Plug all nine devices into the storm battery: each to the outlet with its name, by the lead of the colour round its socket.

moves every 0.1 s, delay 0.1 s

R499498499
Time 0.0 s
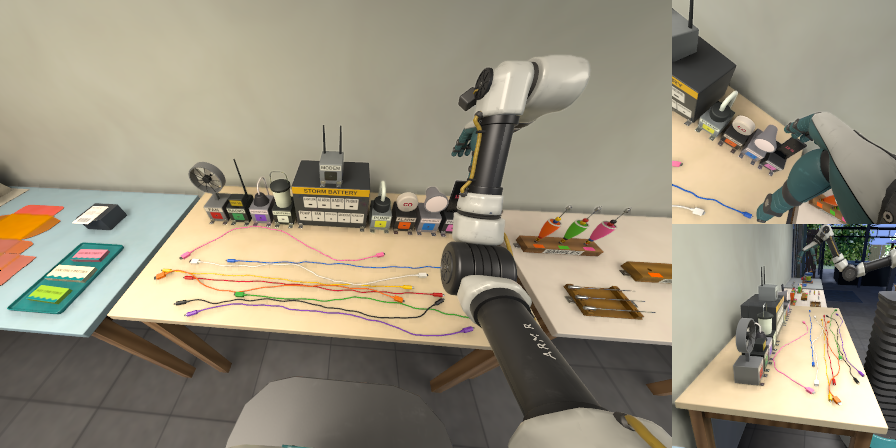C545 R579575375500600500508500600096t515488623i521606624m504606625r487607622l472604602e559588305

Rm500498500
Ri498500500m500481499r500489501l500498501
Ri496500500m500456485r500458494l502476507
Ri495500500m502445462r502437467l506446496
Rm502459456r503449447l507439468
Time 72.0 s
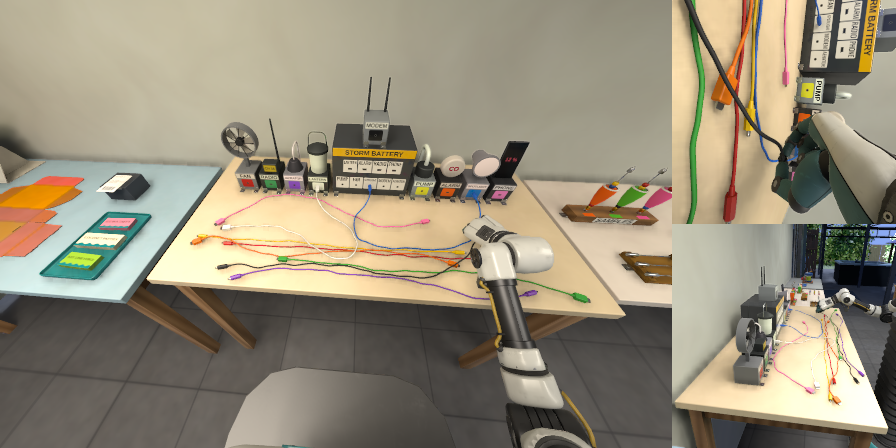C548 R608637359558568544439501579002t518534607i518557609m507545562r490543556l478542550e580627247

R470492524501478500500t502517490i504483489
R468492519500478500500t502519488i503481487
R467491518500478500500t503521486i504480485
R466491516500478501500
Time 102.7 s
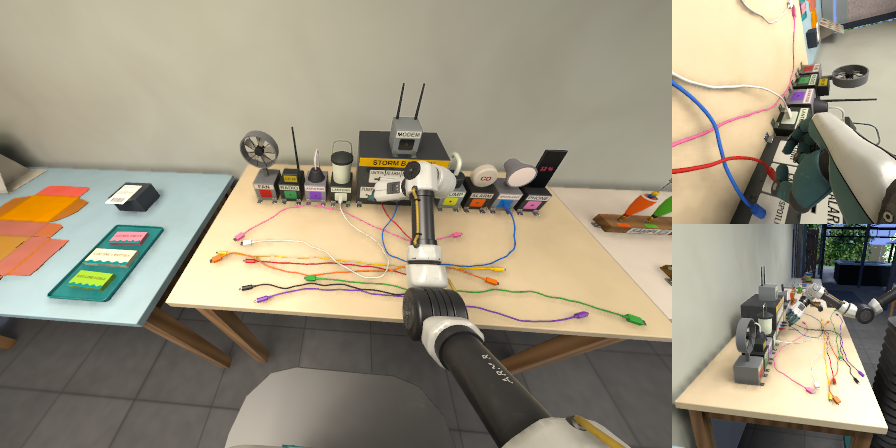C548 R538629393506578562400500509005t517532607i518562608m506544574r490540566l479539560e543610290

R508494488500505500500t501498500i500502500
R519492479501510500500
R530494475502516500500
R535498480503519500500
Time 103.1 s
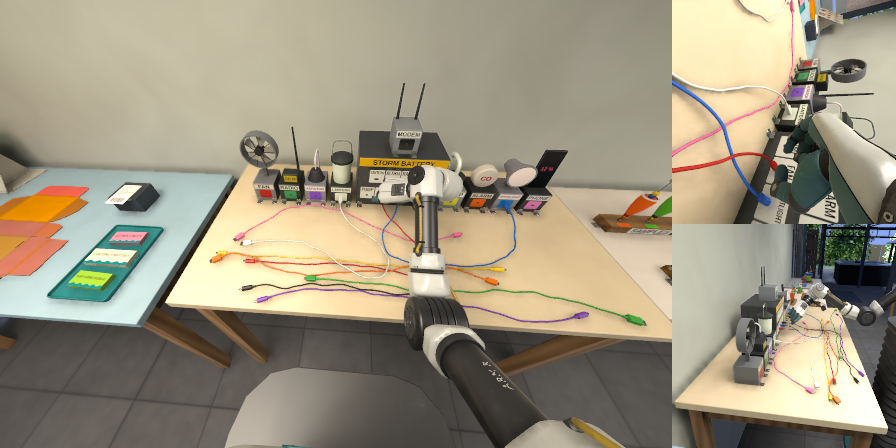C548 R543627389511578562402500517008t518531607i518563608m506544574r490540566l479539560e544614287

R535501485502521499500
R533502488502521498500
R530502489502521498500
R528502489502522498500
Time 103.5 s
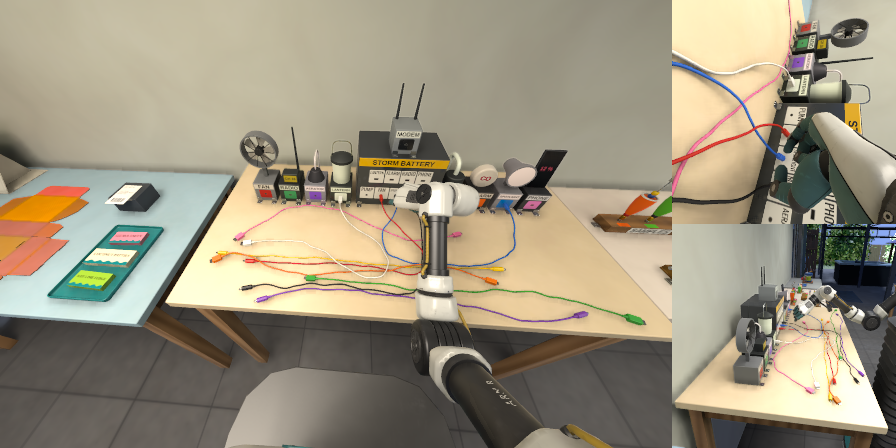C548 R557628383529575559410500543008t518530607i518564608m506544574r490540566l479539560e547621278

R528501489502522499500
R527500490503522498500
R528501490503522498500
R528501490502522497500
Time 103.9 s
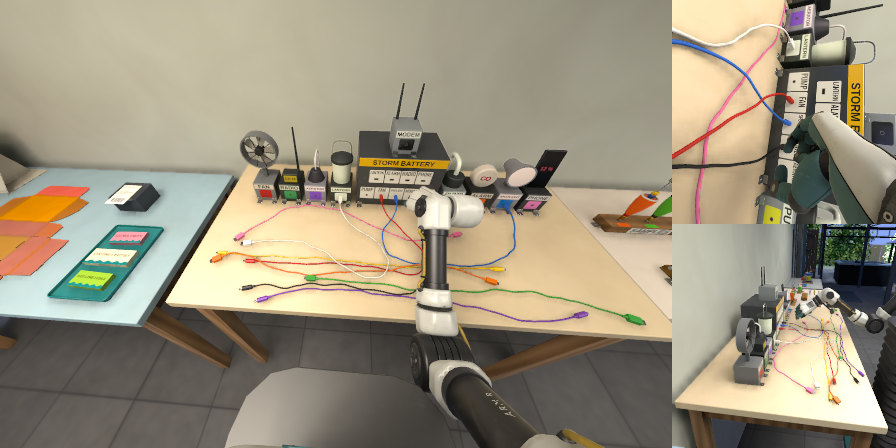C548 R569629379546573550426500568008t518530607i518564608m506544574r490540566l479539560e546625273

R529501490502522497500
R530501489501522497500
R532502488501522497500
R535501488501521497500
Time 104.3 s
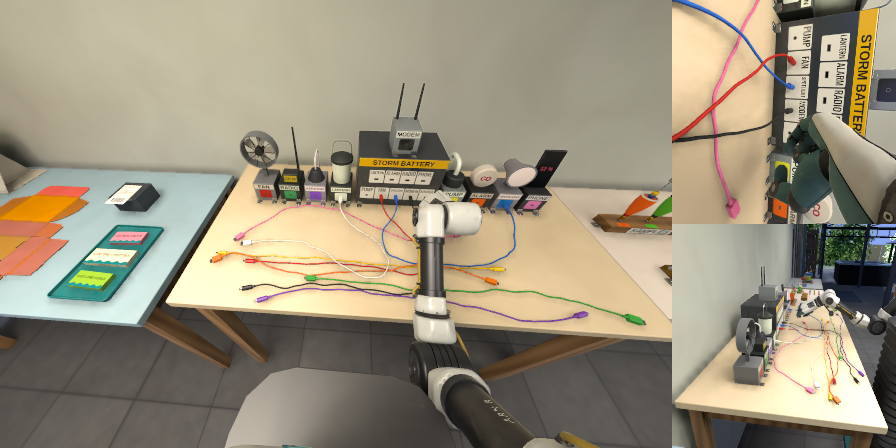C548 R581630375561571536449500586008t518530607i518564608m506544574r490540566l479539560e545627270

R538502487501520498500
R538501487501517498500
R526501491501511498500
R510499496
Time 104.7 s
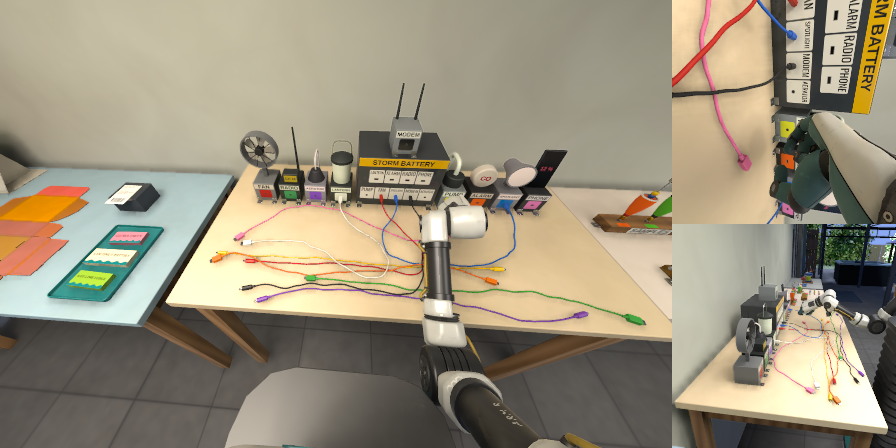C548 R596631369570569521471500596008t518530607i518564608m506544574r490540566l479539560e550627268

R500498499
hold
hold
R501512500
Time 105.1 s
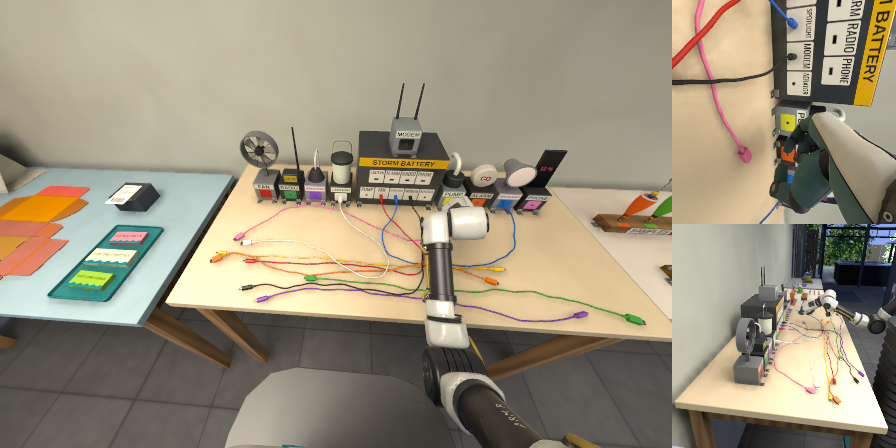C548 R597631369571568520473500596008t518530607i518564608m506544574r490540566l479539560e552628268

R502525501
R503534500
R502530500
R500525499
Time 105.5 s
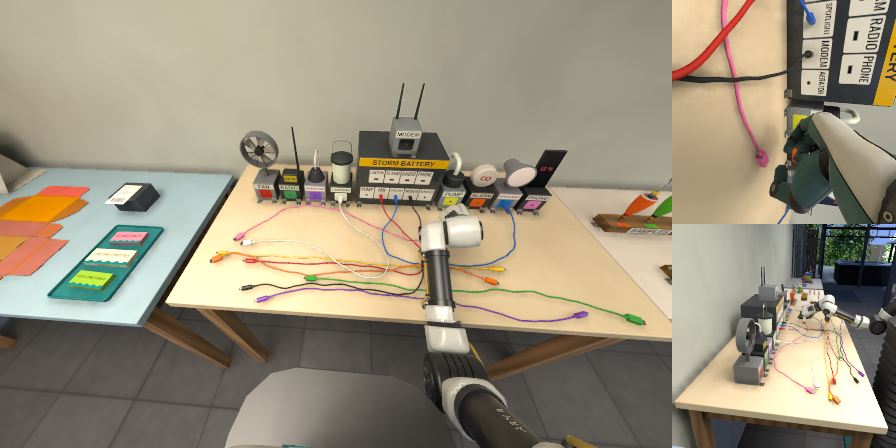C548 R598641369570568519473500596008t518530607i518564608m506544574r490540566l479539560e552629265

R499517499
R499509499
hold
hold
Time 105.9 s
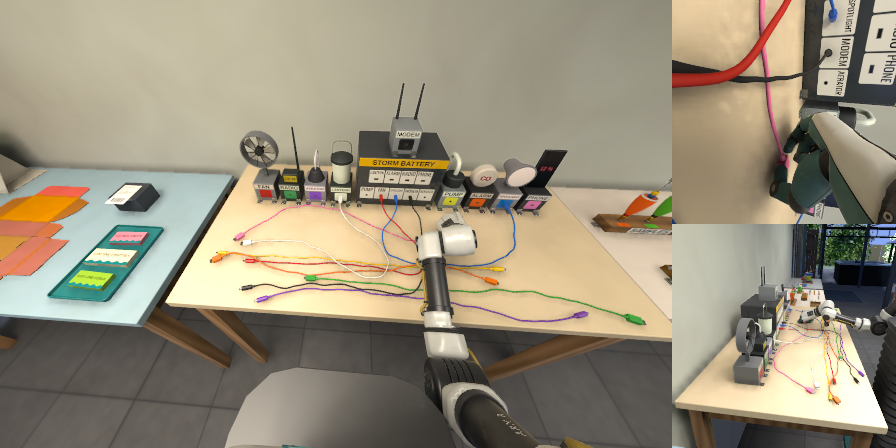C548 R598647369571568520473500596008t518530607i518564608m506544574r490540566l479539560e552630263

Rt500505500i501495500
hold
Ri500495500
Rt500498499i500499499
Rt500503497i500495497m500500499r500501498l500500498
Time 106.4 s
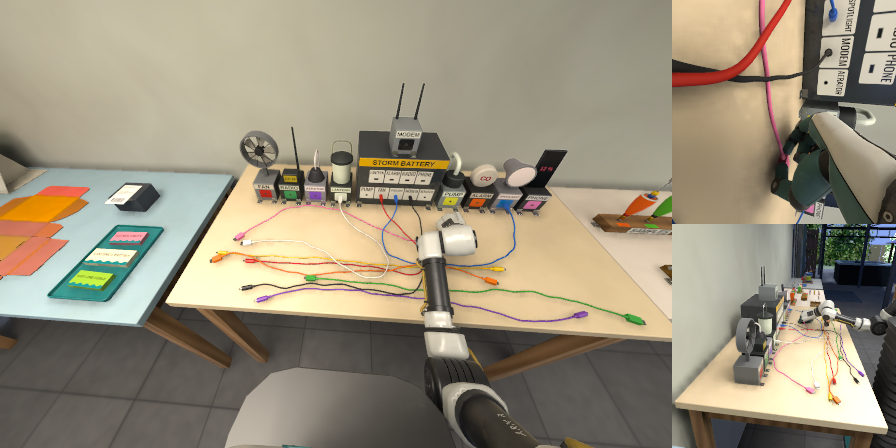C548 R598647369571568520473500596003t518534607i519560608m506544574r490540566l479539560e552630263

Rt501509495i502491495m500500497r500500497
Rt501513494i502489494l501500497
Rt501511494m500500497r500500497
Rt501513494i502488494m500500497r500500497l501501497
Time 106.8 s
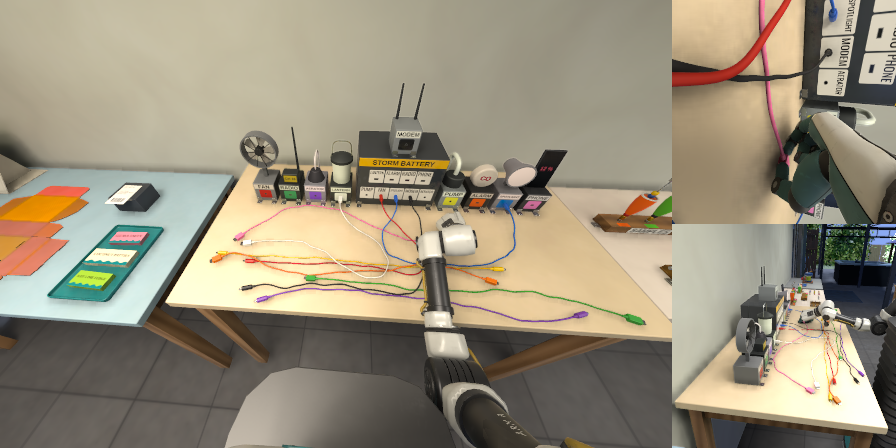C548 R598647369571568520473500596002t518534606i519559607m506544572r490540564l479539558e552630263

Rm500500497r500500497
Rm500500497r500500497l500500498
Rm500500497r500500497l500500498
R499493499500498500500t503518489i504483488m500500497l500500498
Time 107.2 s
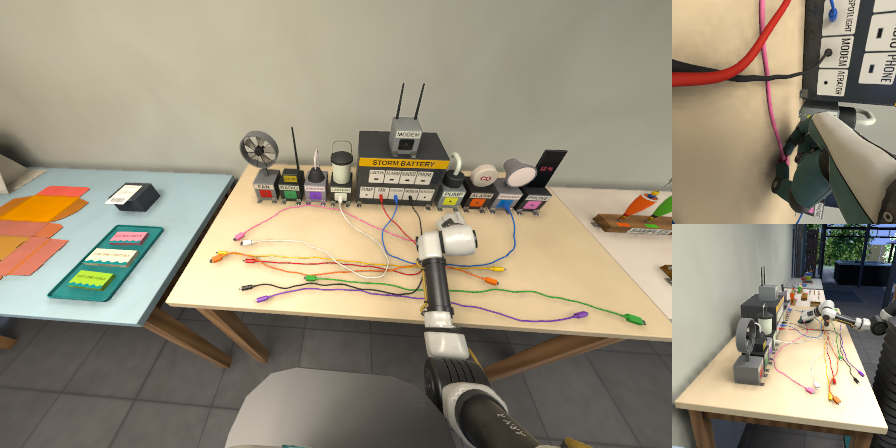C548 R598647369571568520473500596002t517534606i518559608m506544568r490540560l479540555e552630263

R499482499500496500500t503519488i504481487m500500497r500501498l500501498
R499476498500491500500t502520488i504480487m500500497l500501498
R499479498500485500500m500501498r499501499
R500487497500480500500m500501498r499501499l500501499
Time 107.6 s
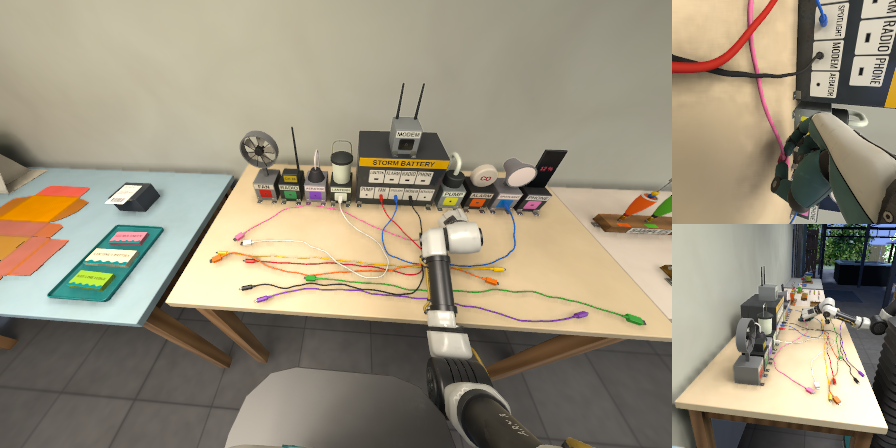C548 R598643370569568523468500595002t518534606i518559608m506544564r491541558l479541552e553630263

R501491498500478500500
R501492498500478500500t503521487r500501499
R500492498500478500500
R500491498500478501500
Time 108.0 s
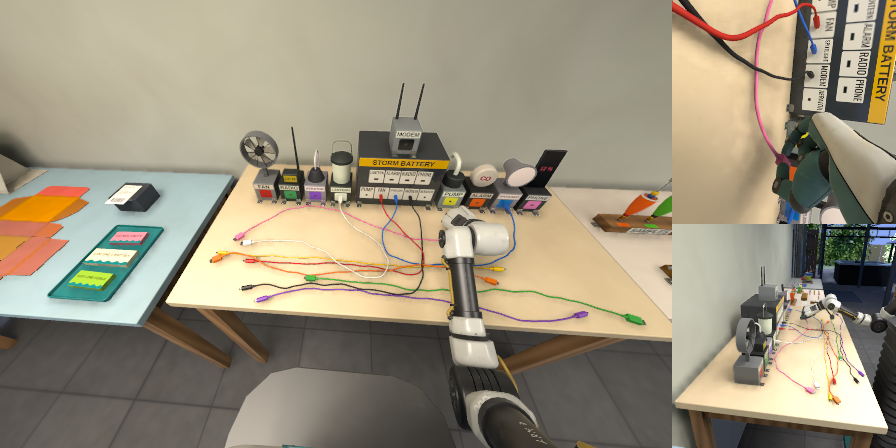C548 R598639370561568541444500583002t517534607i519559608m506545562r490542557l478542551e564629259

R500492498500478501500
R500493498500478501500
R500493498500478500500
R501492499500478500500
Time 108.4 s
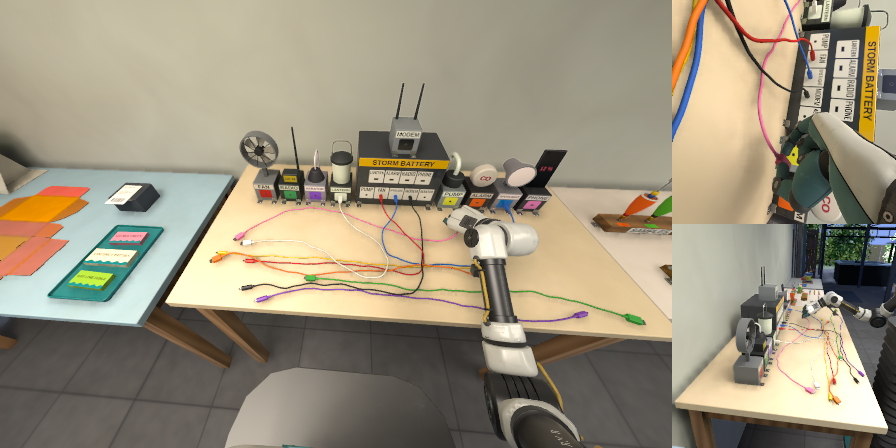C548 R598637370546568557422500563002t517534607i519559609m506545562r490542556l478542551e577625256

R501492500500478500500
R500492500500478501500
R500492501500478501500
R500491501500478501500
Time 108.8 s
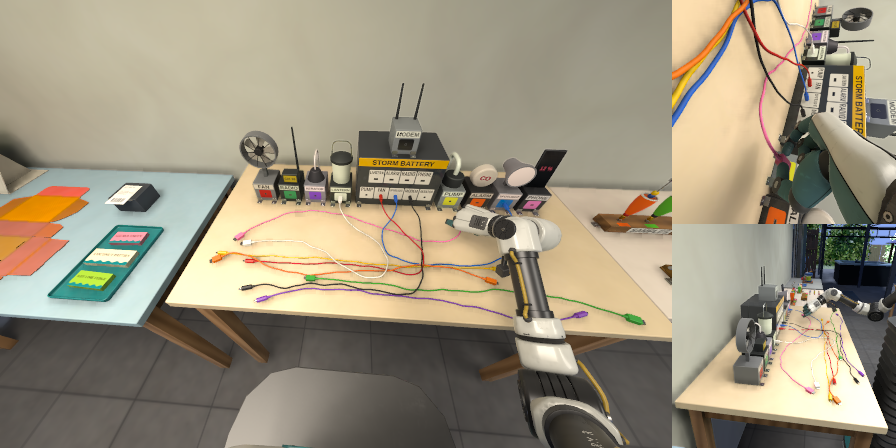C548 R598635370528568568408501538002t517534607i519559609m506545562r490542556l478542551e588619256

R500490502499478500500
R499490501500483500500
R499493500500490500500
R499497499
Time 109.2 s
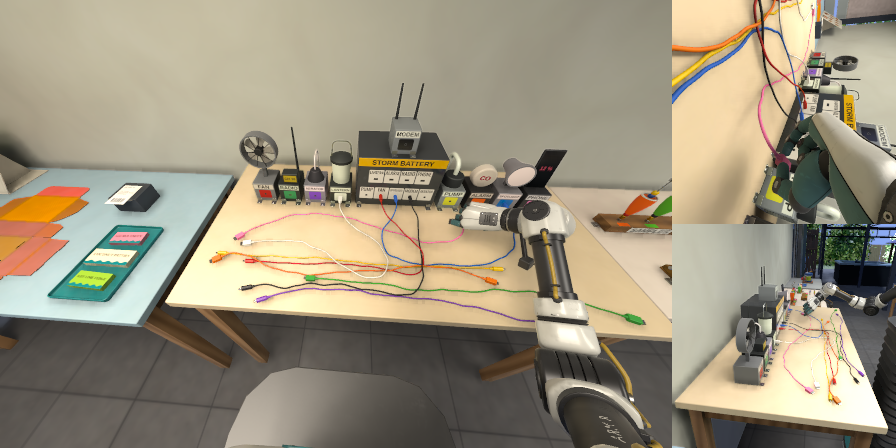C548 R597632371508568573401500511002t517534607i519559608m506545562r490542556l478542551e592611263

hold
hold
hold
B501497500
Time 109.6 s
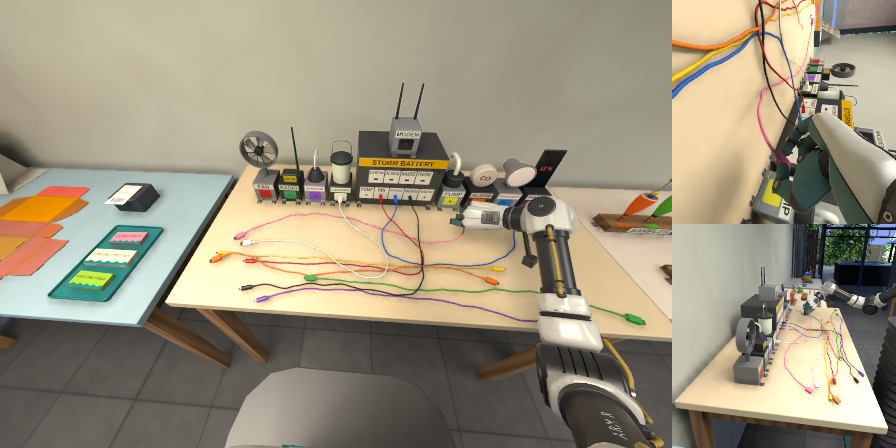C548 R597631371506568573400500508002t517534607i519559608m506545562r490542556l478542551e593611263

B502490500
B503480500
B505470500
Rt505520487r500501499 B506462501
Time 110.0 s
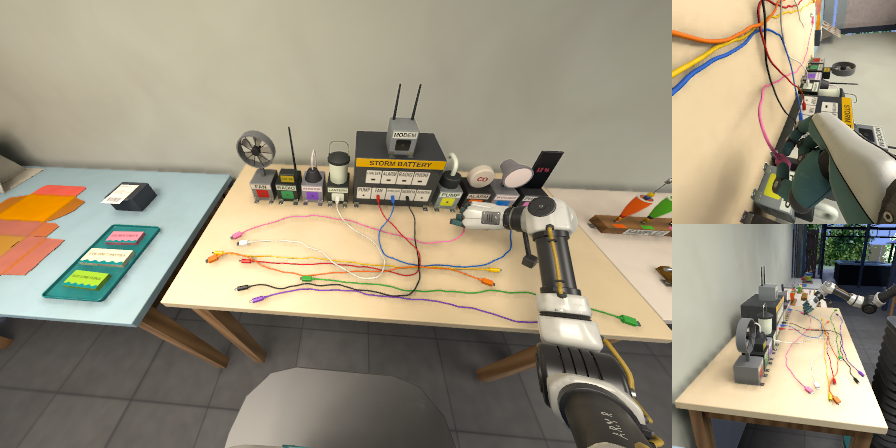C548 R599631371507568573400500509002t517534607i519559608m506545562r490542556l478542551e593611263

B507455501
B508449501
B509445500
B510441500
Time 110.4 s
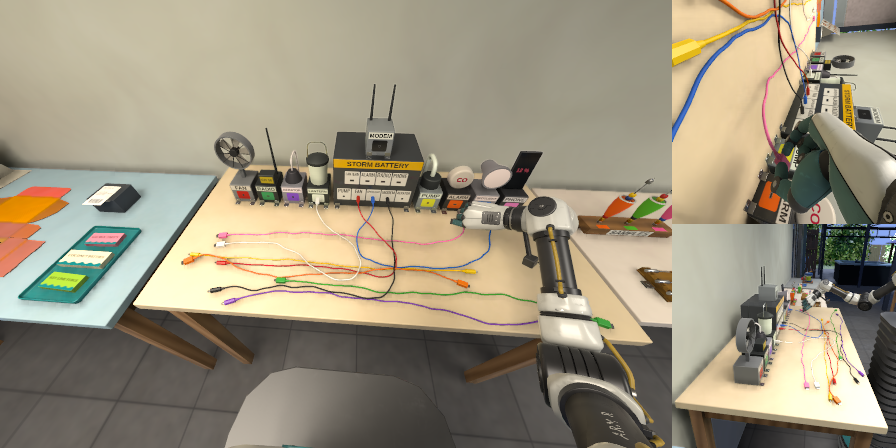C548 R598631371506568573400500509003t518534607i519558608m506545562r490543556l478542551e591610263

B510441500
R498498499 B510440501
B509442501
B509446501
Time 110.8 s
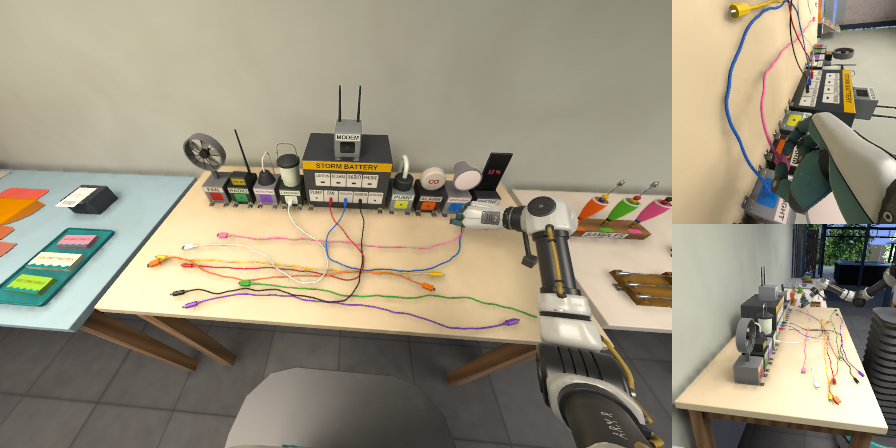C548 R597632371506568573400500509003t518534607i519558608m506545562r490543556l478542551e590611263

B508451500
B508456500
B506463500
B505471500
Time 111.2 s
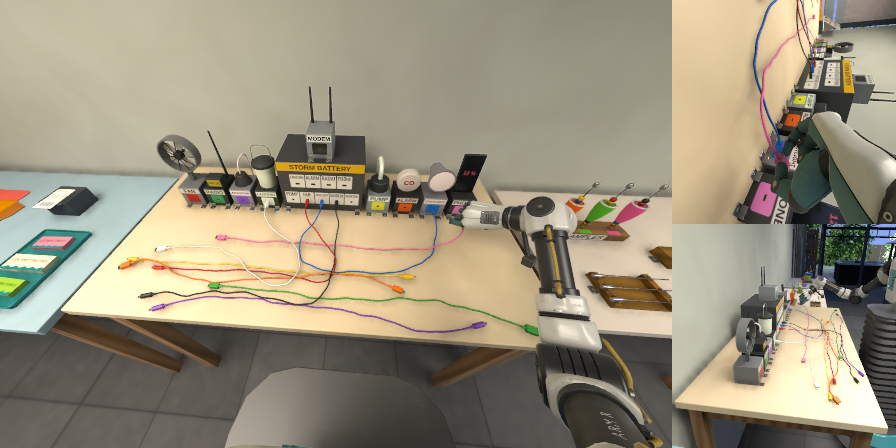C548 R597631371506568573400500509003t518534607i519558608m506545562r490543556l478542551e590611263

B503480500
B502489500
hold
hold
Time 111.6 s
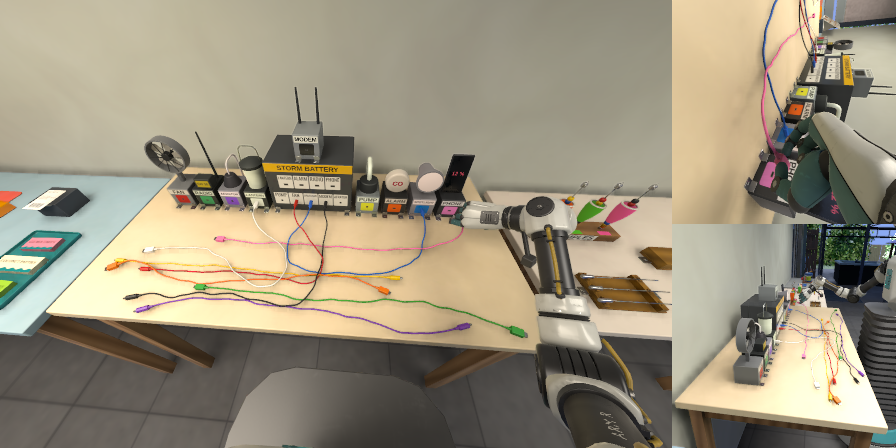C548 R596631371506568573400500509003t518534607i519558608m506545562r490543556l478542551e591611263

hold
hold
hold
hold
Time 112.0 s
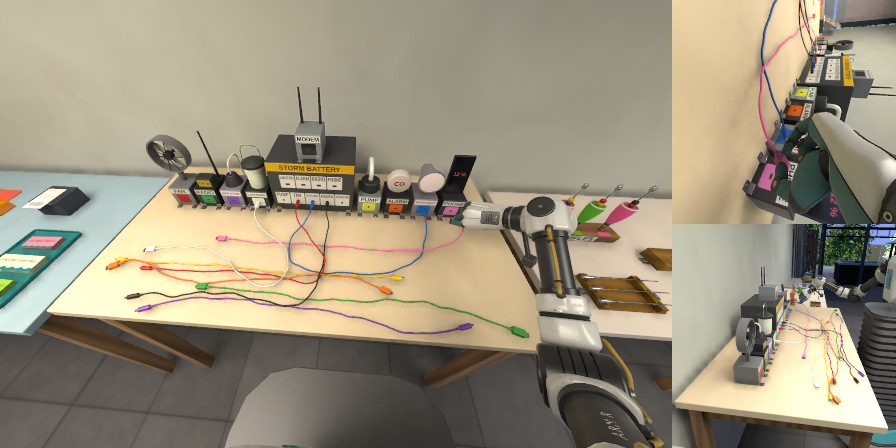C548 R597631371506568573400500509003t518534607i519558608m506545562r490543556l478542551e593611263

hold
hold
hold
hold
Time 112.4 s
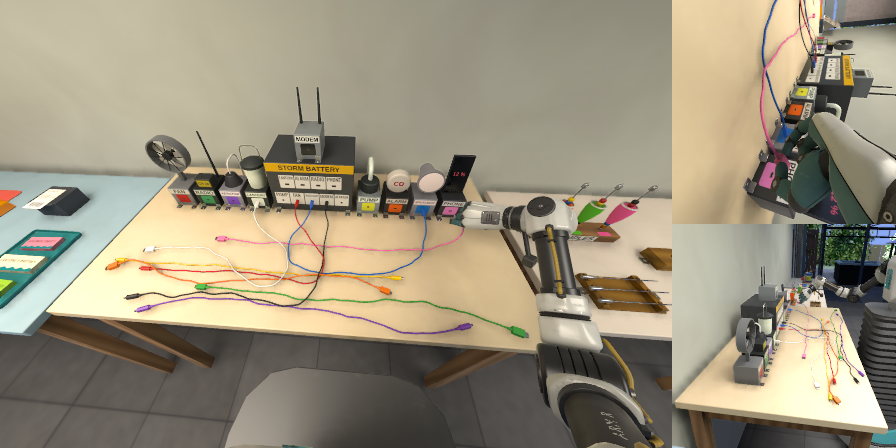C548 R597631371506568573400500509003t518534607i519558608m506545562r490543556l478542551e593611263

R499500500
R499508508499500498500
R498517516497499497500
R496521522496498496500
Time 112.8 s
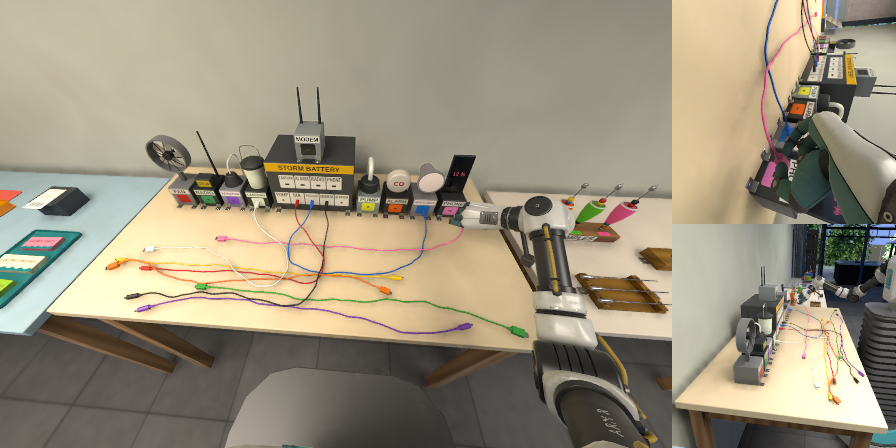C547 R597634373507569572400501509003t518534607i519558608m506545562r490543556l478542551e592611265

R496520522496498496500
R497512520
R498504515499500498500
R499498509
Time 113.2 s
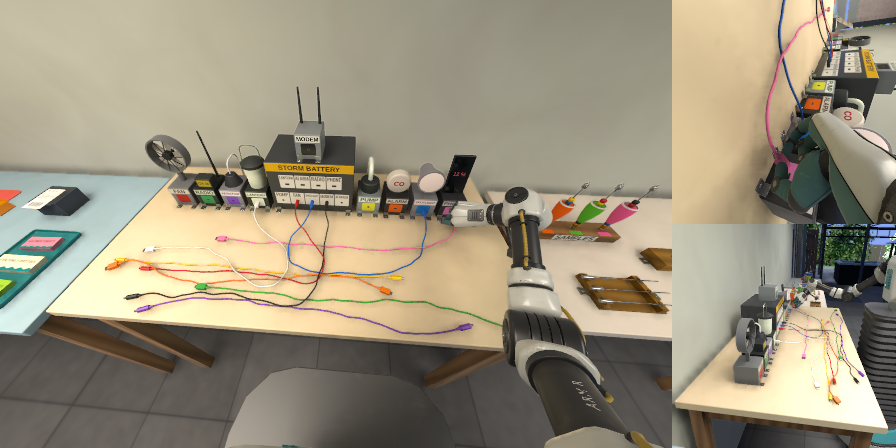C548 R597641381508572569400505506003t518534607i519558608m506545562r490543556l478542551e584608276

R499498503
hold
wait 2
R499498501
R500498503
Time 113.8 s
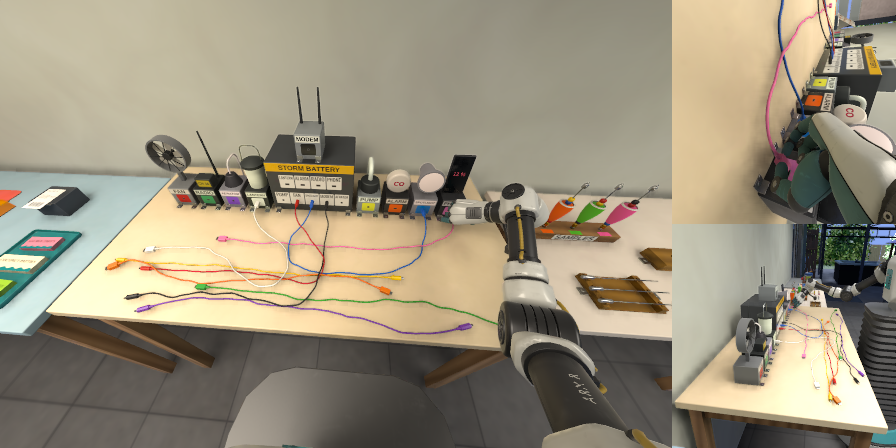C548 R597641383509572569400506506003t518534607i519558608m506545562r490543556l478542551e582606280

R500497504
R500497503
R499498503
R499497502
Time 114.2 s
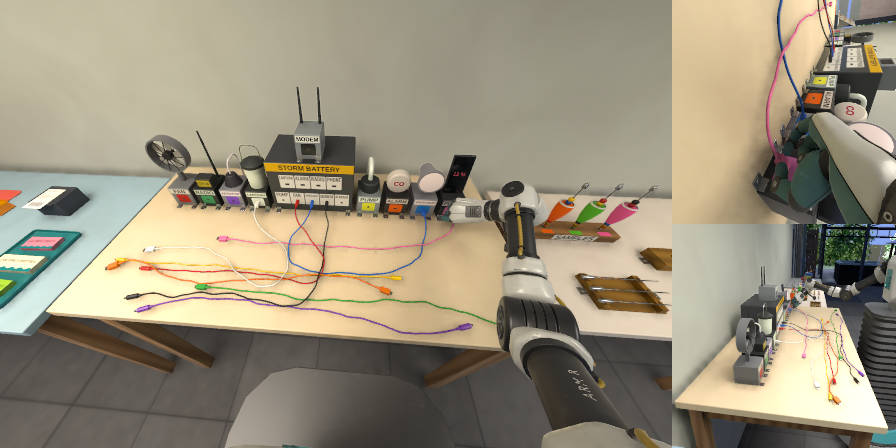C548 R597641385509572569400506506003t519534607i519558608m506545562r490543556l478542551e582605281

R499494502
R499492502
R499492502
hold
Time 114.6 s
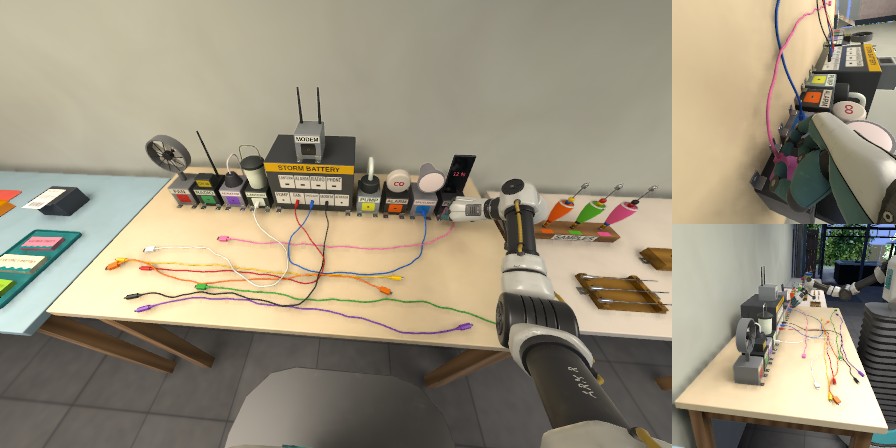C548 R597640386509572569400506506002t520534607i519558608m506545562r490543556l478542551e582603283

R499496501500500499500t500521488i504481486
hold
hold
hold
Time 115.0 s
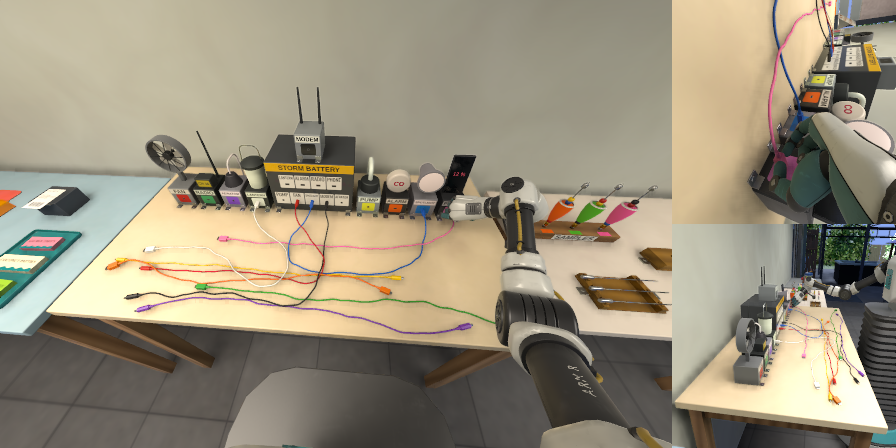C548 R597640386509572569400507506002t521534607i518558608m506545562r490543556l478542551e581603283

Rt499516491i503485490
Rt500506497i501494497
Rt500499500i500501500
Rt501496501i499503500
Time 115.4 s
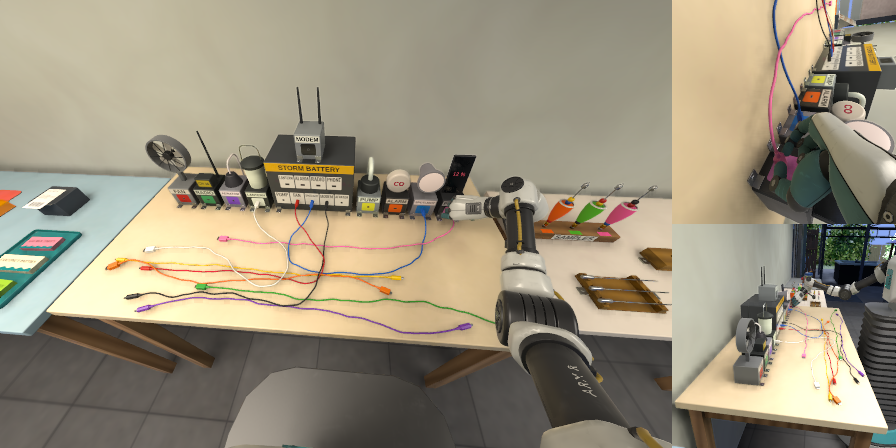C548 R597639386509572569400507506003t520534607i519558608m506545562r490543556l478542551e581603283

Rt500494501i499505500
hold
R499498499t500499499i500503500m500500501r500500501
Rt498501499m500499505r500497503l500500503
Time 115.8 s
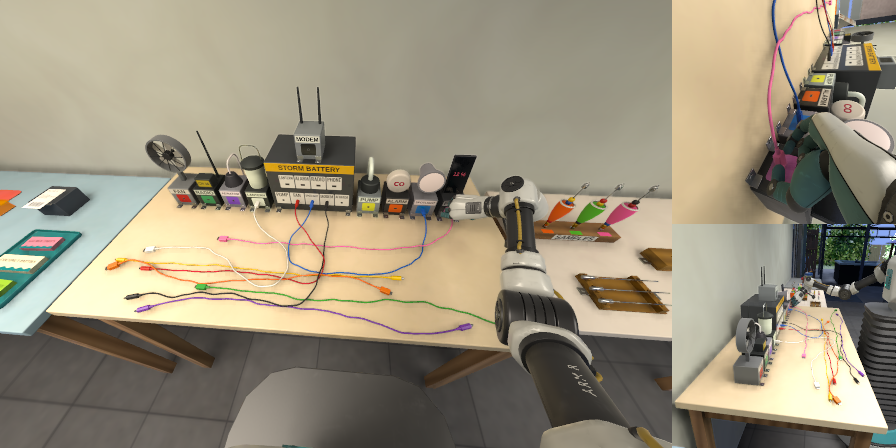C548 R597639386509572569400507506010t521529608i518563608m506545562r490543556l478542551e581603283

Ri500501500m500498507r500498506l500499504
Rt498501499m500498508r500499504l501497504
R499498498m500500506r500500503l501498504
R499496497t499500500m500501504r500500502l500500503
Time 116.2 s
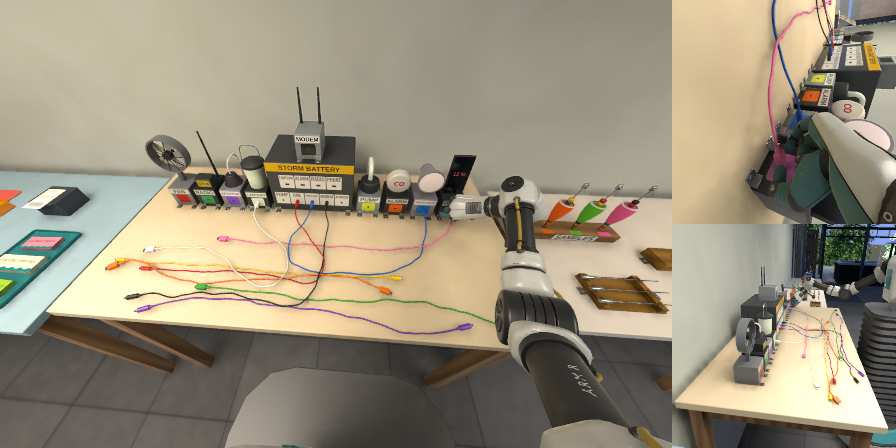C548 R597639386509572569400507506009t519530607i518564608m506543569r490540561l478540555e581603284

R499494494t499500500m500501503r500500502l500500503
R498488491r500500502
R498486489r500500502
R498488491r500500502l500500501
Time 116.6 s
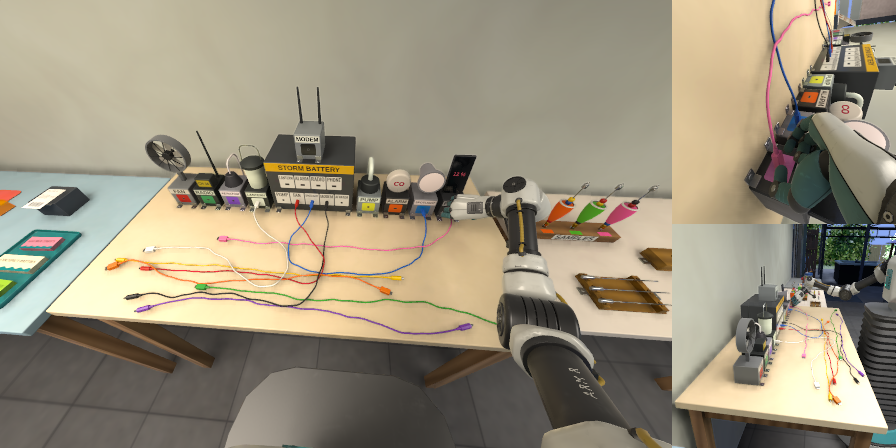C548 R597638385509572569400507506009t518530606i518564608m506544574r490540563l478539559e582604281

Rr500500502
hold
hold
hold
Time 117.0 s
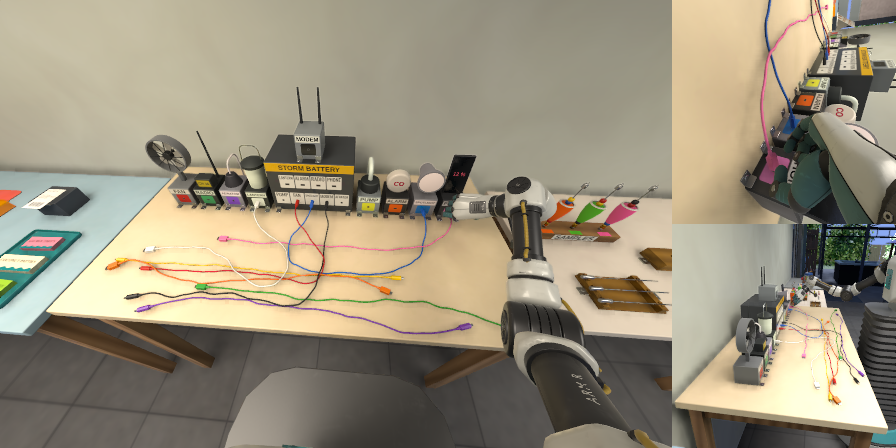C548 R597635383509572569400507506009t518530606i518564608m506544574r490540566l478539560e583606280

R497503499499506504500t500502500i500499500
R495509498498513508500t500503499i500497499m500500499
R494515497498515509500t500503500i500497500m499500500
R494515498499513507500t500502499i500497499m500500499
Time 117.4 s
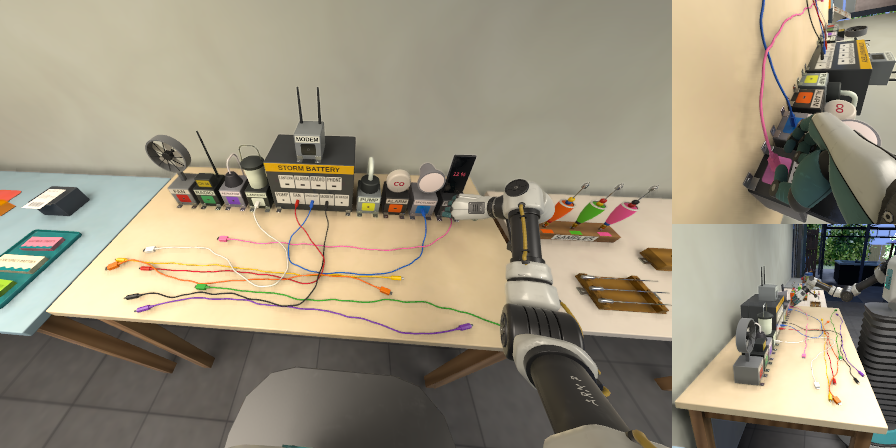C548 R597637383511573567401502514007t518531606i518563608m506544574r490540566l478539560e583607278

R496510498t500501500i500499500m500500501
R497503499500503502500i501497499m501500500
R499498499t500499501i500499500m500500501
Rt500501499i500497499m500500499r500500499l501500499
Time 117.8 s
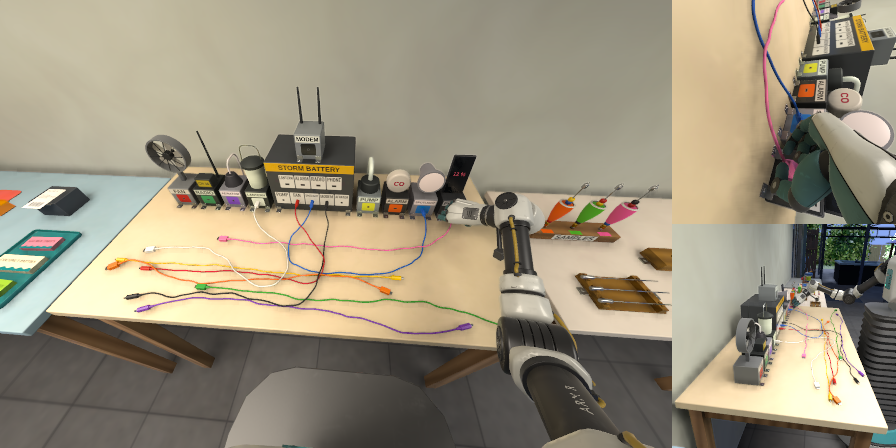C548 R595642382514575565403496525004t518533606i518561608m506543574r490540566l478539560e582611275

Rt500504500i500496500m499500500r500500501l501500500
hold
Ri501496501m500500501r500500501
Rt500502500i501496500
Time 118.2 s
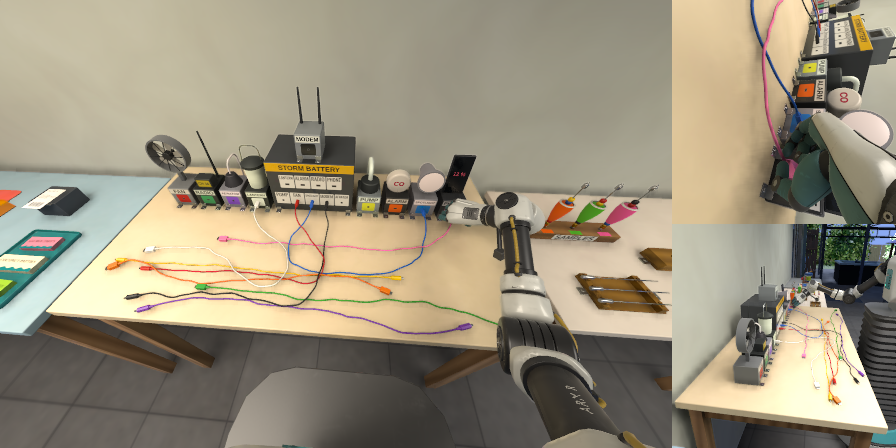C548 R595642382513575565403496525000t518536606i518557607m506543573r490540566l479539559e582611275

Ri501495500
Rt500498500i500499500
Rt500501499i500497498m500500499r500500499
Rt500505498i500494497m500500497r500500497l500500497
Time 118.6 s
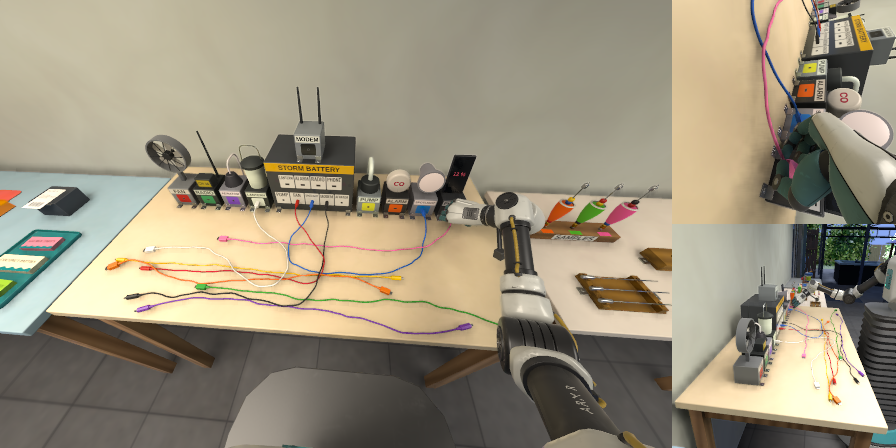C548 R595642382513575565403496525000t518536606i519554608m506543574r490540567l479539560e582611275

Rt500507497i501493496
Rm500500497r500500497
Rm500500497r500500497l501500498
Rt500504498i501495498m500500497l501501498
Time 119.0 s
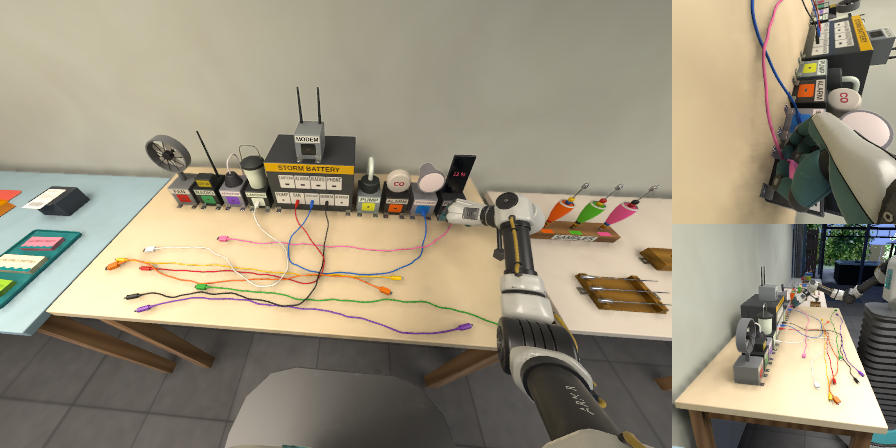C548 R595642382513575565403496525000t518537606i519553608m506543571r490540563l479539557e582611275

Ri501496498m500500497r500500497l500500498
Rm500500497r500500497l500500498
Rr500501498l500501498
R500498500499498499500m500501498l500501499
R502497500497493498500
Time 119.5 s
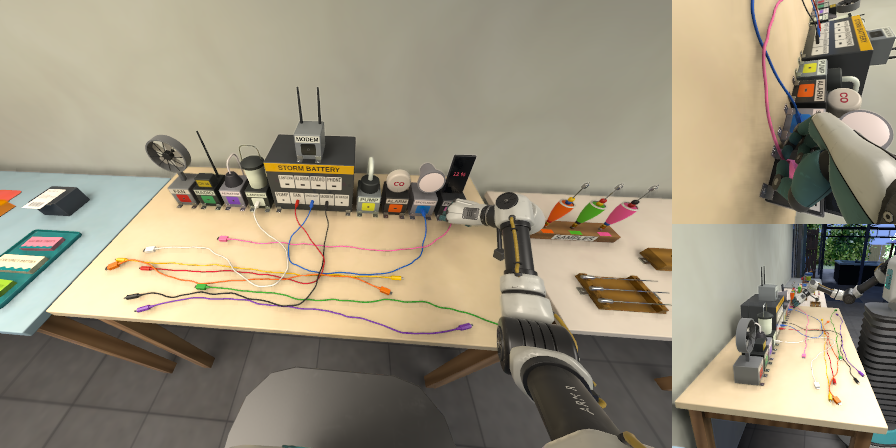C548 R595642382513575565403496525000t518537606i519553608m507544566r491541559l479540553e582611275

R503496500495490498500
R504495501494488498500r499501499
R502496502495490499500t500505498i501495497m500500499l500500499
R500496503498494499500t500506498i501494497r499501498l500501498
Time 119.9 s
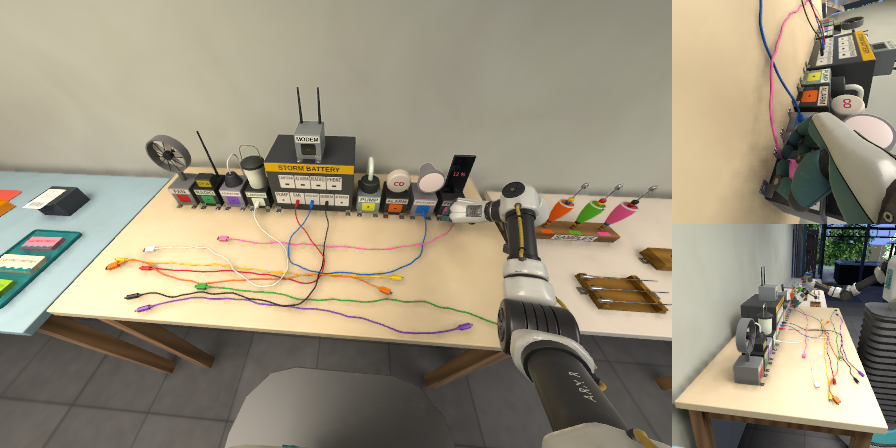C548 R597641382507579561401499513000t518537606i519553608m507544565r490541559l479541553e582605281

R499497504t500506498m500500498r500501498
R499497506t500507497i501493496
R499497507r500501499
R498497507
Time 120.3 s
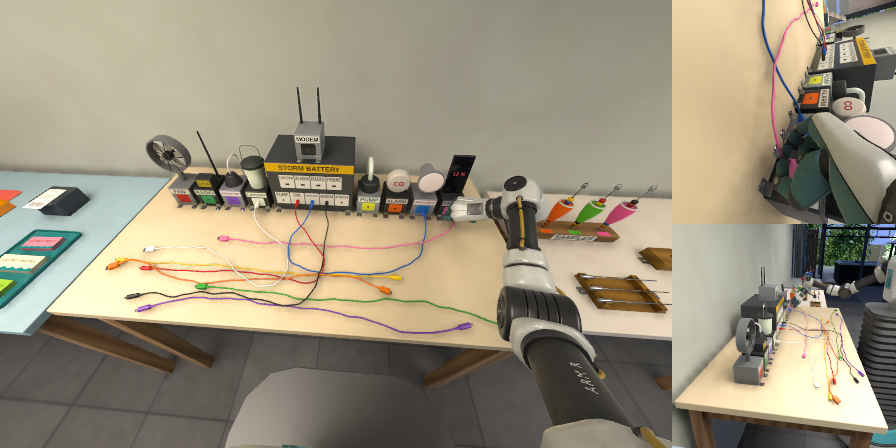C547 R597641384506579560400500509000t519537606i520553608m507545563r490542557l478542551e582601285

R499497507
R499497507m500501499
R499497507
hold
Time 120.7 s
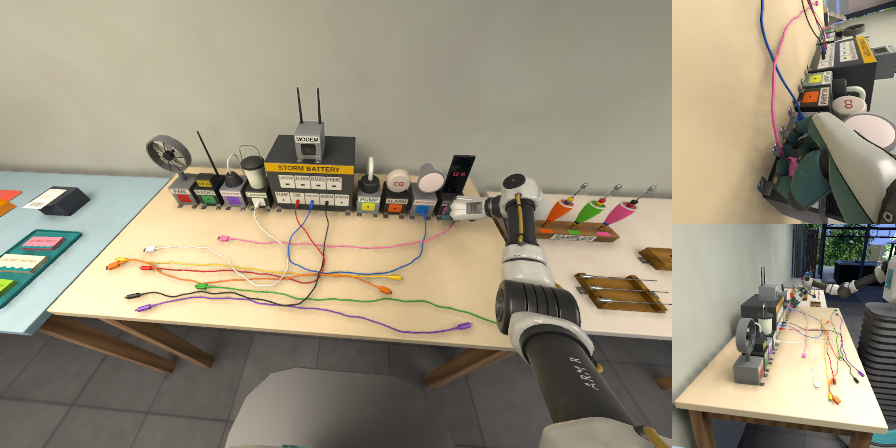C547 R597641385506580560400500509000t519538605i521553607m507545563r490543556l478542551e581599287

hold
R499496507
R499496508
hold
R498495508
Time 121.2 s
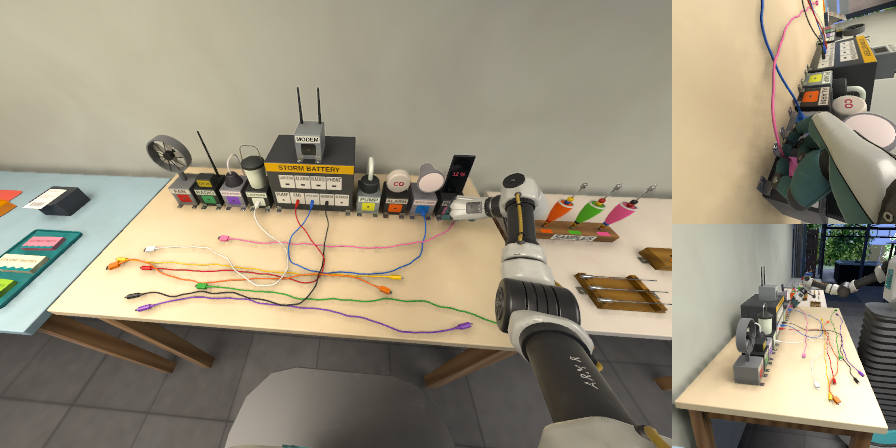C547 R597642385506580560400500509000t520538605i521553607m507545562r490543556l478542551e581599288

hold
hold
R498495508
R498495509
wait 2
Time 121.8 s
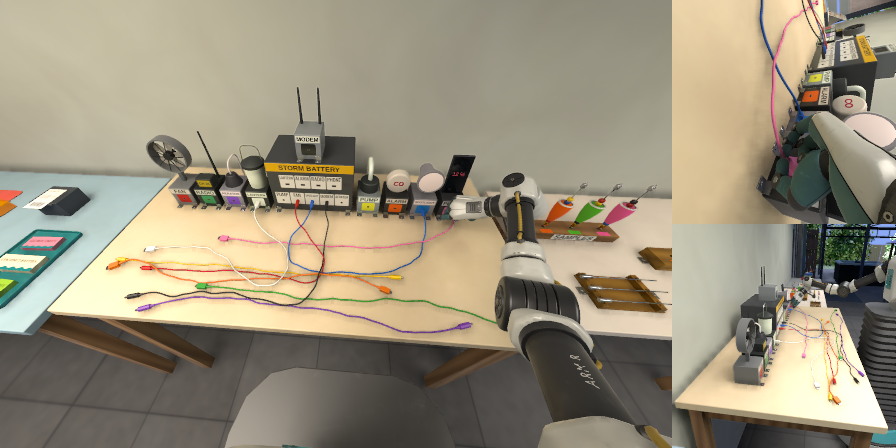C547 R597642386505580560400500509000t520538605i521553607m507545562r490543556l478542551e581598289

hold
R498495505
R498496502
R498497501t498504499i499496498m500499503r500499501l501499501
Rt498499501i498502500m500499506r500498504l501498503
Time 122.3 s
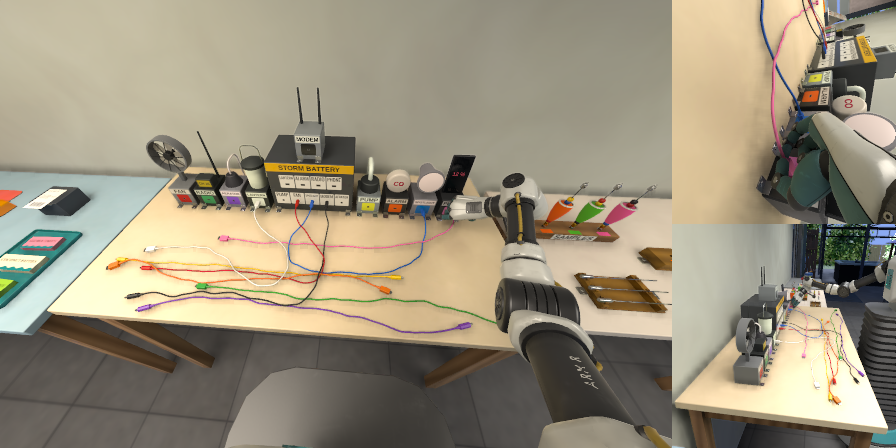C547 R597641385506579561400500509000t520538605i521553607m507545562r490543556l478542551e581599287

Rt498495501i498507500m500498508r500499506l500498504
Ri499508501m500499505r500499505l500499507
Rt499495501i499508501m500500502l500499505
Rt498496502i499507502m500500502r500500502
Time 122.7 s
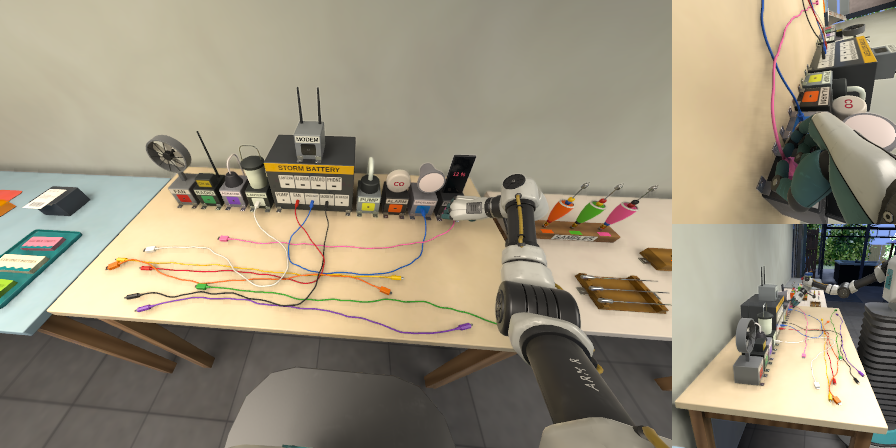C547 R597642385506579561400500509000t519535605i519557606m507543570r490541562l478539556e581600287

Rt497496502i499503501m500500504r500500502
R499496500i500499500r500500502
R499495499t496496503r500500502
R499492496t495496502i500498500
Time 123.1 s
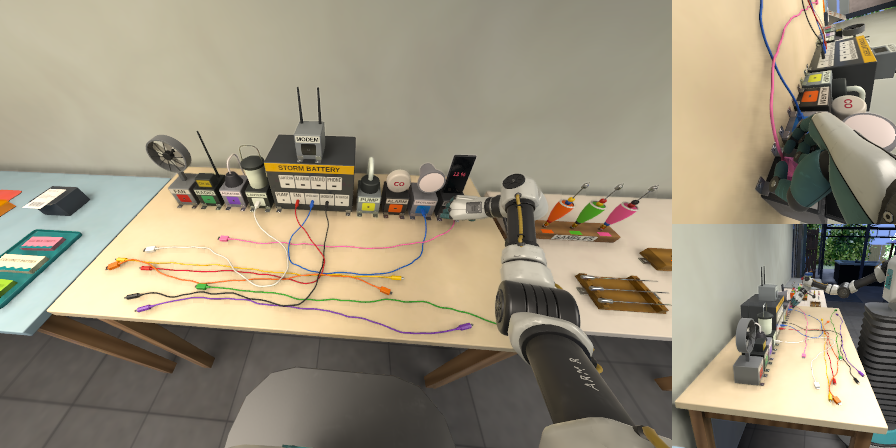C548 R597641385506579561400500509004t520534605i518563608m507543573r490541565l478539559e581600287

R498487490t495497502
R498481484
R497478479t500501500
R497478478t502502499r500499500
